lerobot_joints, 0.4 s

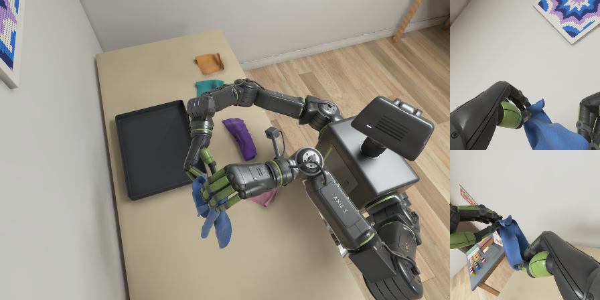R joints 102 32 -65 71 125 -58 47, 543 -11 1180, -33 87 -37, 94 35 -1, 0, tips 14 38 125, 21 50 125, 4 46 125, -12 47 122, -28 49 109. L joints 131 23 -88 92 42 -76 75, 572 47 1275, 82 0 -58, -58 -1 -82, 0, tips 17 -43 123, 22 -58 126, 4 -56 125, -13 -51 122, -28 -53 109. Torso joints 258. Base. Camera 618 275 1835, -18 -49 -85, -94 33 0
{"right_j1.pos": 102.1, "right_j2.pos": 31.8, "right_j3.pos": -65.4, "right_j4.pos": 71.1, "right_j5.pos": 124.7, "right_j6.pos": -57.6, "right_j7.pos": 46.8, "right_grip.pos": 0, "right_thumb_x.pos": 14.0, "right_thumb_y.pos": 37.8, "right_thumb_z.pos": 125.5, "right_index_x.pos": 20.8, "right_index_y.pos": 49.5, "right_index_z.pos": 125.2, "right_middle_x.pos": 4.4, "right_middle_y.pos": 46.5, "right_middle_z.pos": 125.0, "right_ring_x.pos": -12.3, "right_ring_y.pos": 47.1, "right_ring_z.pos": 121.7, "right_little_x.pos": -27.9, "right_little_y.pos": 49.0, "right_little_z.pos": 109.4, "left_j1.pos": 131.4, "left_j2.pos": 23.5, "left_j3.pos": -88.1, "left_j4.pos": 92.5, "left_j5.pos": 41.9, "left_j6.pos": -75.8, "left_j7.pos": 75.2, "left_grip.pos": 0, "left_thumb_x.pos": 16.9, "left_thumb_y.pos": -43.1, "left_thumb_z.pos": 122.7, "left_index_x.pos": 21.7, "left_index_y.pos": -57.8, "left_index_z.pos": 125.8, "left_middle_x.pos": 3.8, "left_middle_y.pos": -56.4, "left_middle_z.pos": 125.5, "left_ring_x.pos": -12.5, "left_ring_y.pos": -50.6, "left_ring_z.pos": 121.9, "left_little_x.pos": -27.9, "left_little_y.pos": -52.6, "left_little_z.pos": 108.7, "t1.pos": 258.0, "forward.pos": 0.0, "left.pos": 0.0, "turn_left.pos": 0.0}

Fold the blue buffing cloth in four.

{"right_j1.pos": 109.1, "right_j2.pos": 30.8, "right_j3.pos": -68.3, "right_j4.pos": 67.8, "right_j5.pos": 123.9, "right_j6.pos": -68.0, "right_j7.pos": 41.4, "right_grip.pos": 0, "right_thumb_x.pos": 16.6, "right_thumb_y.pos": 60.5, "right_thumb_z.pos": 117.0, "right_index_x.pos": 19.7, "right_index_y.pos": 38.9, "right_index_z.pos": 120.6, "right_middle_x.pos": 4.7, "right_middle_y.pos": 42.4, "right_middle_z.pos": 122.8, "right_ring_x.pos": -12.3, "right_ring_y.pos": 47.7, "right_ring_z.pos": 121.7, "right_little_x.pos": -27.5, "right_little_y.pos": 49.6, "right_little_z.pos": 109.4, "left_j1.pos": 129.7, "left_j2.pos": 31.4, "left_j3.pos": -86.8, "left_j4.pos": 100.3, "left_j5.pos": 46.3, "left_j6.pos": -68.8, "left_j7.pos": 73.0, "left_grip.pos": 0, "left_thumb_x.pos": 17.2, "left_thumb_y.pos": -56.7, "left_thumb_z.pos": 117.3, "left_index_x.pos": 20.5, "left_index_y.pos": -45.2, "left_index_z.pos": 121.1, "left_middle_x.pos": 4.6, "left_middle_y.pos": -51.3, "left_middle_z.pos": 123.2, "left_ring_x.pos": -12.5, "left_ring_y.pos": -51.0, "left_ring_z.pos": 122.0, "left_little_x.pos": -27.9, "left_little_y.pos": -53.0, "left_little_z.pos": 108.8, "t1.pos": 257.8, "forward.pos": 0.1, "left.pos": 0.0, "turn_left.pos": 0.0}
